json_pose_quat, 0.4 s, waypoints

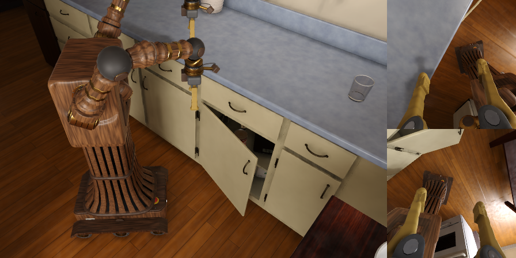R 428 -155 1035, 0 0 -100, 0 -100 0, 100. L 440 233 1096, 0 0 -100, 0 -100 0, 100. Camera 373 -1069 1787, 4 70 -71, 100 -5 1
{"right": {"position": [0.428, -0.155, 1.035], "rotation": [0.001, 1.000, 0.001, -0.001], "gripper": 0.100}, "left": {"position": [0.440, 0.233, 1.096], "rotation": [0.001, -1.000, 0.002, 0.000], "gripper": 0.100}}

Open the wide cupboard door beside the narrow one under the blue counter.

{"right": {"position": [0.428, -0.155, 0.993], "rotation": [0.001, 1.000, 0.000, 0.000]}, "left": {"position": [0.439, 0.233, 1.054]}}
